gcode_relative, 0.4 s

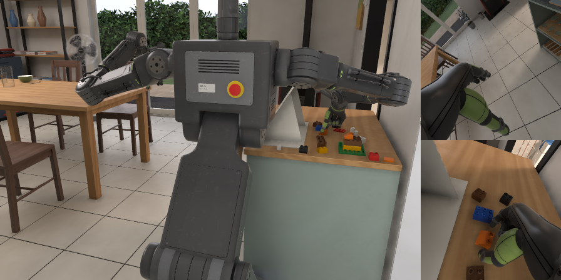R 574 -298 838, 8 33 -94, 97 -26 0, 32, tips 15 14 124, 15 79 125, 6 44 74, -10 40 66, -22 39 60. L 388 444 1027, 0 0 -100, -100 0 0, 96, tips 15 12 123, 21 -106 124, 4 -106 125, -13 -107 122, -28 -104 102. Base. Camera -982 -286 1265, 90 31 -31, 32 -95 0

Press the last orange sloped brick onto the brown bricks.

T1 G91 G1 X0.2 Y-0.6 Z-5.0 A0.0 B0.0 C0.0 S32.7
